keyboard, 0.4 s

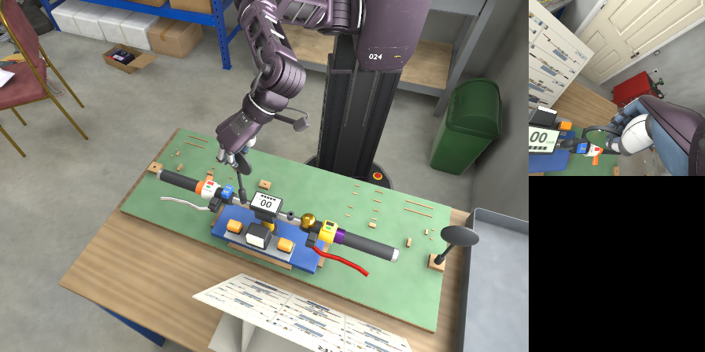R -85 548 452, -17 97 18, -79 -2 -62, 9, tips 11 27 105, 20 47 106, 5 50 105, -9 36 47, -18 35 43. Base. Camera 1725, -4 80 59, 100 5 0

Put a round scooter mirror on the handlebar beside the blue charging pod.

> z5 thumb -5 -22 7 index 3 16 6 middle 1 11 3
